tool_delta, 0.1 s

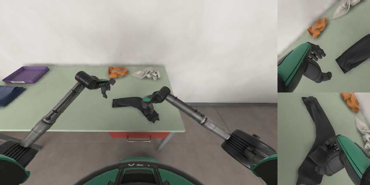R 62 554 343, 9 99 -14, -60 17 79, 59, tips 15 10 124, 21 83 125, 4 84 125, -12 84 122, -28 85 109. L -207 451 400, 0 100 -1, 0 -1 -100, 52, tips 15 -13 124, 21 -80 125, 4 -81 125, -13 -81 121, -28 -83 110. Base. Head 0 46. Camera 1389, 0 75 66, 100 0 0

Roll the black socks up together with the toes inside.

R500503500498500500501t500500500i500500500m500500500r499501499l500500500 L500500500500500500499t500501500i500500500m500500500r499500500l500500500 B500500500 E500500
